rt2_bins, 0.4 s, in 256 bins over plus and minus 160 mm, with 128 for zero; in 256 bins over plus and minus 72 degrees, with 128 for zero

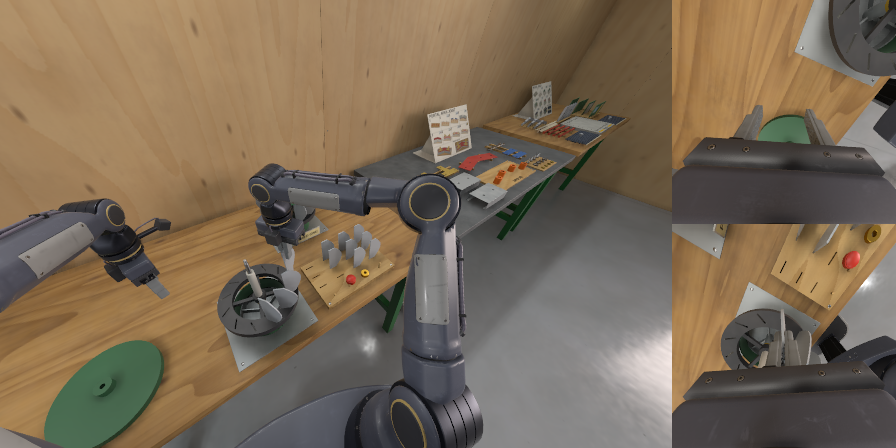R 486 -43 197, 0 -1 -100, -65 -76 1, 2. L 513 285 176, 0 -1 -100, -86 -51 1, 60. Base. Camera 53 -28 672, 70 -26 -66, -35 -94 0

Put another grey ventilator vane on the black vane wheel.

0 123 133 127 128 128 128 255 128 128 128 128 128 128 116 128 128 128
